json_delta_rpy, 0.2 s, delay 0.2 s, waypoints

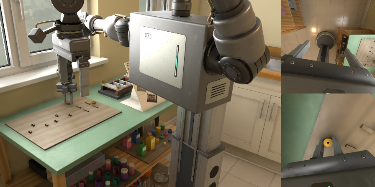R 148 -770 23, -1 0 -100, -80 60 0, 27. L 456 34 452, 0 0 -100, 0 -100 0, 110. Base. Camera 716 634 693, -58 -72 -38, -79 62 2

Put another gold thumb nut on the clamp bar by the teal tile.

{"right": {"position": {"x": -7.5, "y": 1.2, "z": 24.1}, "rotation": {"roll": 0.4, "pitch": -0.3, "yaw": -0.5}, "grip": 0.00}, "left": {"position": {"x": 0.1, "y": 0.0, "z": 0.0}}}
